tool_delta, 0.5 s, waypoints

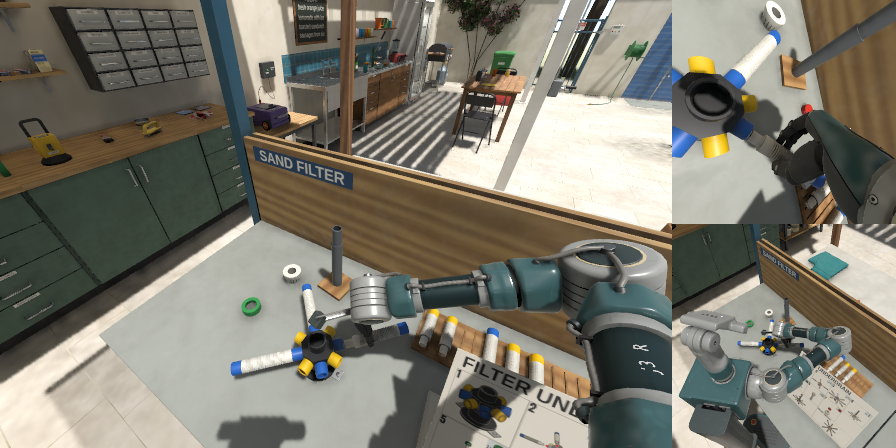R 75 602 343, 24 95 -21, -14 25 96, 22, tips 15 28 125, 23 64 126, 6 64 126, -10 43 56, -22 42 51. Base. Camera 682, 0 61 79, 100 0 0

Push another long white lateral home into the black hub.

R505500496500498500485t503529489i498485495m499485494r500499500l501500500 B500500500
